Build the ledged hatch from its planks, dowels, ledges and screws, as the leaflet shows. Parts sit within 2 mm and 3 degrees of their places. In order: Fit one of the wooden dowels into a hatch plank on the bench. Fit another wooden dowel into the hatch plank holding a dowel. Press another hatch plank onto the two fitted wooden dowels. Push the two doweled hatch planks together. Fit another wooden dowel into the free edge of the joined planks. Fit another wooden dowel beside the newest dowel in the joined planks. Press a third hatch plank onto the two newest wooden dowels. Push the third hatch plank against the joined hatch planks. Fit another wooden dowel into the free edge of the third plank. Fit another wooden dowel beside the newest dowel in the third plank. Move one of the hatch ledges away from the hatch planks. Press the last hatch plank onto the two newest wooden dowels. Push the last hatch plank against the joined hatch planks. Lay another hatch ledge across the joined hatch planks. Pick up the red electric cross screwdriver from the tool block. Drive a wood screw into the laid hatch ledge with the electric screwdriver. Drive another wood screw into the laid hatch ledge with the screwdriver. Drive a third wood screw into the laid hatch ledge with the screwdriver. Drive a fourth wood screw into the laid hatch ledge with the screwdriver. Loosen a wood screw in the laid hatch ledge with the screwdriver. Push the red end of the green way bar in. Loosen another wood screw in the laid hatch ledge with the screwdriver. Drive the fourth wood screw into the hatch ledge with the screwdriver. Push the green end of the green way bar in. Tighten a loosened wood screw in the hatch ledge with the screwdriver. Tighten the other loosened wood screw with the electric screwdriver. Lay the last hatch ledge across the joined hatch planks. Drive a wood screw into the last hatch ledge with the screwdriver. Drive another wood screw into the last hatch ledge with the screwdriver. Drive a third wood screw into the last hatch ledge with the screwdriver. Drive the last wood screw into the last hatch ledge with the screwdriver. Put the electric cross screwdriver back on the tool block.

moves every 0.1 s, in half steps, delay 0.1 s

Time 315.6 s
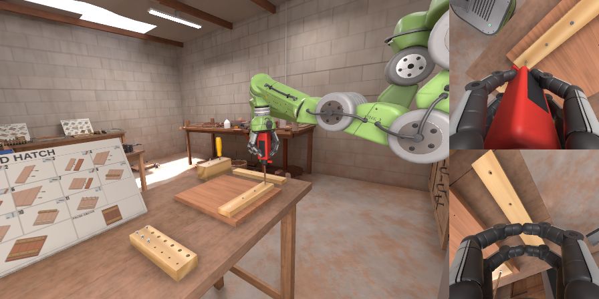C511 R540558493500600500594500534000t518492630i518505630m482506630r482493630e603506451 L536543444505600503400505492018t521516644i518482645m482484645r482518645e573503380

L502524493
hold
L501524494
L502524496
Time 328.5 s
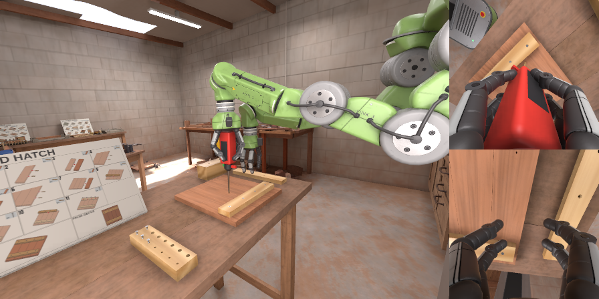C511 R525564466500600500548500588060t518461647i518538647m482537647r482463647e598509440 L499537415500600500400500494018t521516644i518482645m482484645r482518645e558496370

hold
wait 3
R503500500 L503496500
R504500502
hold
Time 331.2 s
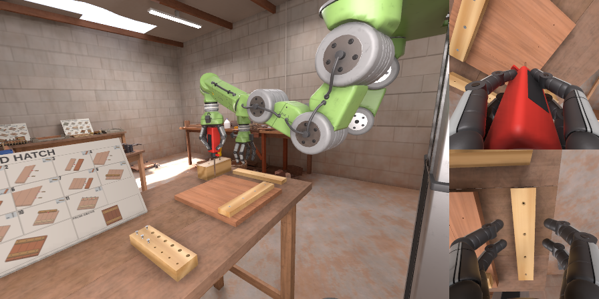C511 R522565504500600499567500574061t518461647i518538646m482538647r482462647e587509462 L485537462500600500402500518017t521516644i518482645m482484645r482518645e531496403

hold
R506520495
R508544494
R506560492
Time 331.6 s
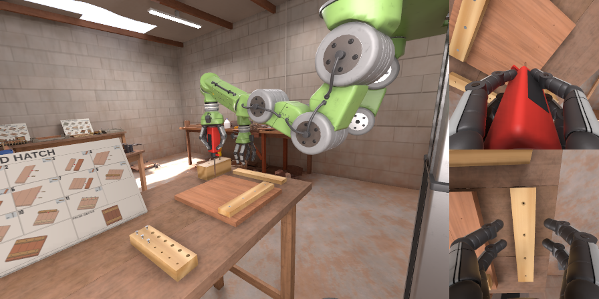C511 R523567504500600500567500574061t518461647i518538646m482538647r482462647e587509462 L486537461500600500402500518017t521516644i518482645m482484645r482518645e531496403

R505560493
R503552497501500502500
R503542497
R503522497
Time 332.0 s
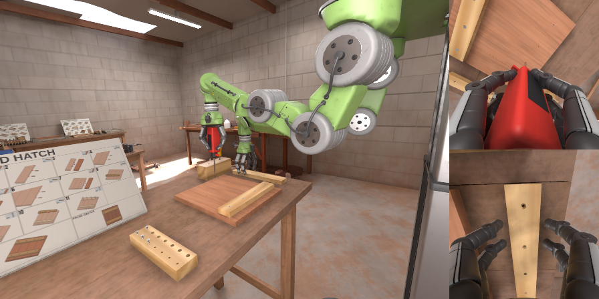C511 R523580503500600500567500574061t518461647i518538646m482538647r482462647e588517461 L486537461500600500402500518017t521516644i518482645m482484645r482518645e531496403

R503508497
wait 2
Rt500503500i500497500m500497500r500503500
Rt500508500i500492500m500492500r500509500
Rt500512500i500488500m500488500r500512500
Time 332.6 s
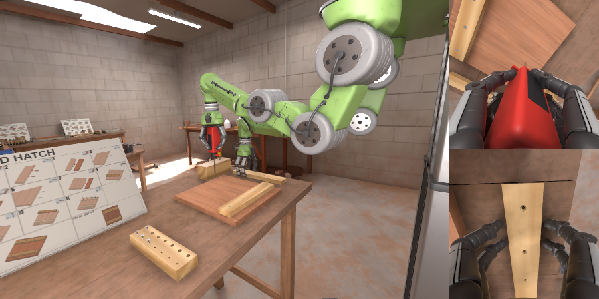C511 R523581503500600500567500574058t518463647i518537647m482537647r482464647e588518460 L486537461500600500402500518017t521516644i518482645m482484645r482518645e531496403

Rt500505499i500493499m500493499r500507499
Rt500516495i500477493m500477493r500523492
Rt500528489i500459482m500459482r500541481
R502492499t500535484i500452474m500451474r500549473 L499494496
R502470499t500534485i500452475m500452475r500548475 L490490485
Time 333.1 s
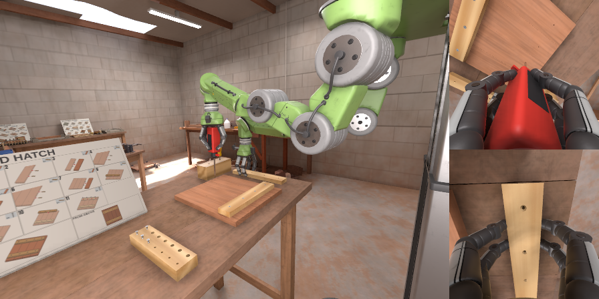C511 R523581503500600500567500574044t518470646i518530646m482530646r482470646e589518460 L486537461500600500402500518017t521516644i518482645m482484645r482518645e531496403

R502446499 L477482470
R498432494502504499500 L461474450
R493430488500512500500 L448466437e472486479
R485440482500522500500e490482503 L440462431e470482476
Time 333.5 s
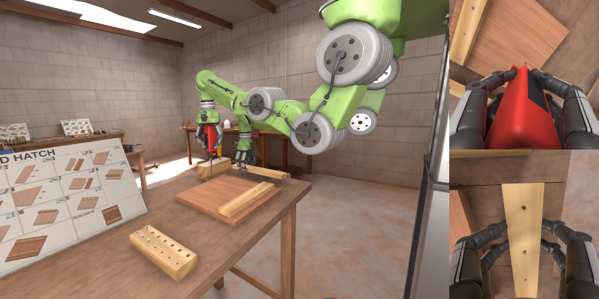C511 R523571503500600501569500573043t519471645i518530646m482530646r482471646e588513460 L480534454500600500402500518017t521516644i518482645m482484645r482518645e528494399

R479456478499530498500 L438462432e468480477
R477476475499534498500e477482498 L442464434e478488489
R475484474500538500500 L450468443
R476492471500540500500 L463476455e477480485
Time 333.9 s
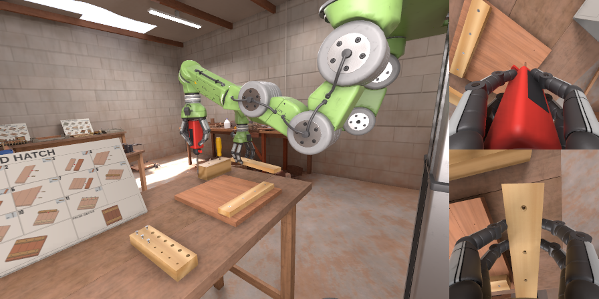C511 R518563498500600500583500556043t519471645i518530646m482530646r482471646e585510459 L467527441500600500402500518017t521516644i518482645m482484645r482518645e522491394

R474494472500540500500 L477482470e487482490
R474500472499538498500 L492488484
R474502472498538501500
R474500472498538501500
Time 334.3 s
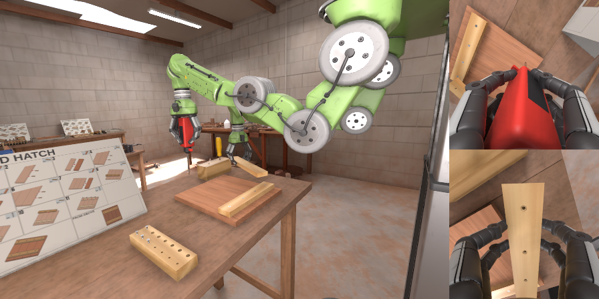C511 R513563493500600501594499534043t519471645i518530646m482530646r482471646e582510458 L462524435501600500402501518017t521516644i518482645m482484645r482518645e521488392

R474502472500540500500
R474502472500540500500
R476502471501540502500
R476500471500538503500
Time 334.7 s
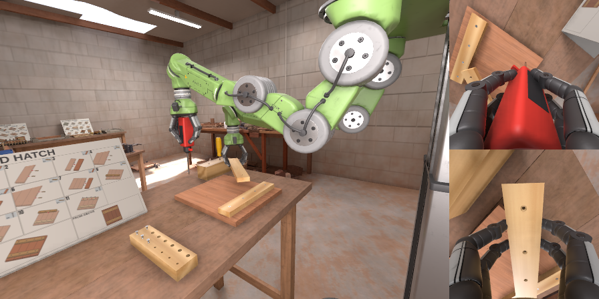C511 R506564487500600500600500503043t519471645i518530646m482530646r482471646e577512455 L462524436500600500402500518017t521516644i518482645m482484645r482518645e521488392

R474502472498538501500
R474502472498540501500
R474502472500540500500
R474500472500540500500
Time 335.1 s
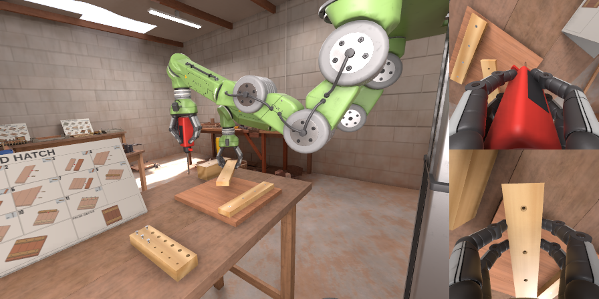C511 R501565481500600500597500474043t519471645i518530646m482530646r482471646e572512454 L462524435500600500402500518017t521516644i518482645m482484645r482518645e521488392

R474500472500538503500
R477504472500540503500
R477508472498540501500
R478512474500536500500
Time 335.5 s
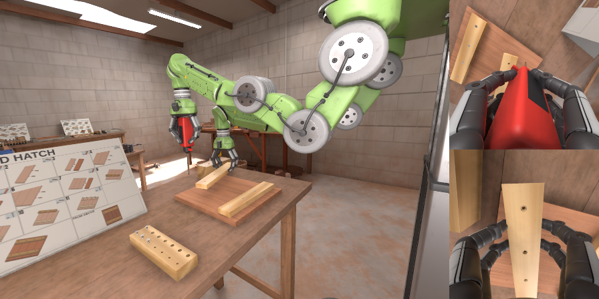C511 R495566476500600501587500451043t519471645i518530646m482530646r482471646e569512452 L462524435500600500402500518017t521516644i518482645m482484645r482518645e521488392

R481518477500530500500 L503496500
R488528486500520503500
R496536495500510503500
R503526497
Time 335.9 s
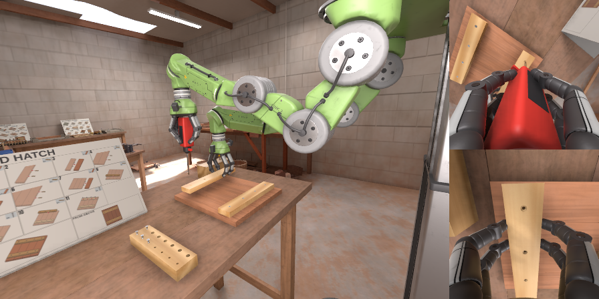C511 R491570472501600501575500434043t519471645i518530646m482530646r482471646e565513450 L462524435500600500402500518017t521516644i518482645m482484645r482518645e521488392

hold
hold
hold
hold
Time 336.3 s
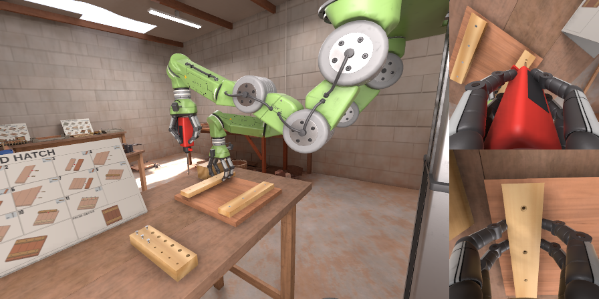C511 R491574471500600501574500433043t519471645i518530646m482530646r482471646e566515450 L462524436500600500402500518017t521516644i518482645m482484645r482518645e521488392

hold
R504496502 L506496501
hold
hold
hold
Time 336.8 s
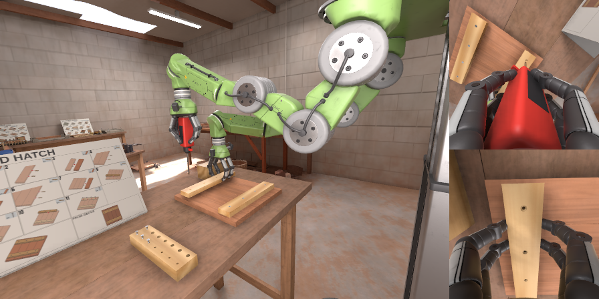C511 R491574472500600501574500433043t519471645i518530646m482530646r482471646e566514450 L462524436500600500402500518017t521516644i518482645m482484645r482518645e521488392

R503506500498502501500
R500516503496502501500
R500516503
R501510502 Lt498471484i499544472m499543471r499458473
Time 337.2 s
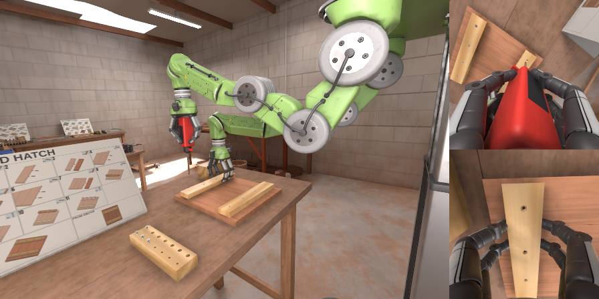C511 R490576472500600499573499432043t519471645i518530646m482530646r482471646e565515451 L462524436500600500402500518017t521516644i518482645m482484645r482518645e521488392

hold
hold
hold
hold
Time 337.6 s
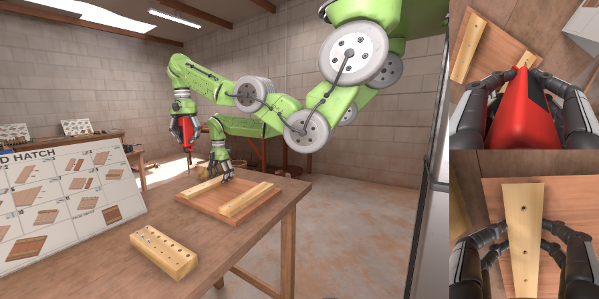C511 R490577472500600499573499432043t519471645i518530646m482530646r482471646e565515451 L462524436500600500402500518017t521516644i518482645m482484645r482518645e521488392

L495498481500498500500
L485500460500494500500
L474504431502490499500
L465508412502488499500
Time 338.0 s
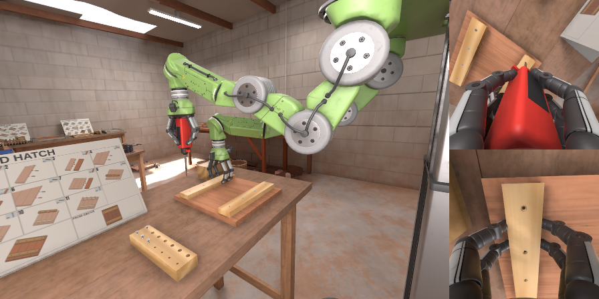C511 R490577472500600499573499432043t519471645i518530646m482530646r482471646e565515451 L459525428501600500401501514017t521516644i518482645m482484645r482518645e520489388

L459508401500486497500
L457508398500486497500
L457508398499486498500
L458510397499486498500
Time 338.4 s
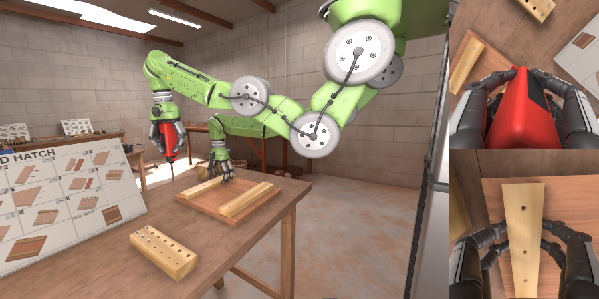C511 R490577472500600499573499432043t519471645i518530646m482530646r482471646e565515451 L451527410502600502400502506017t521516644i518482645m482484645r482518645e517490381

L458510397500486497500
L457510398500486497500
L462514407499488498500
L470520423500490500500
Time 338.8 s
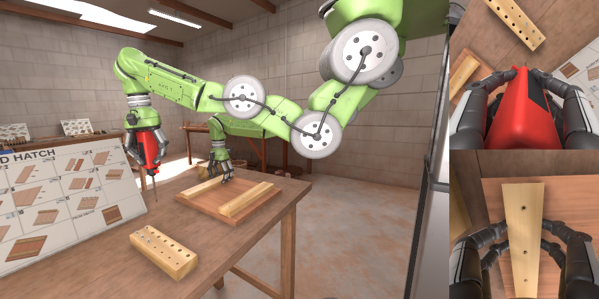C511 R490577472500600499573499432043t519471645i518530646m482530646r482471646e565515451 L441531387505600502400505495017t521516644i518482645m482484645r482518645e511491370

L483528454
L495532481
L502522496498500501500
hold
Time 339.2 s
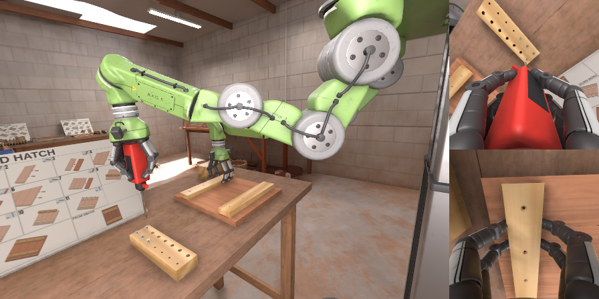C511 R490577472500600499573499432043t519471645i518530646m482530646r482471646e565515451 L438537380505600503400505492017t521516644i518482645m482484645r482518645e509495367

hold
Rt500532486m500452474
L504498502
L501506502
L500514500
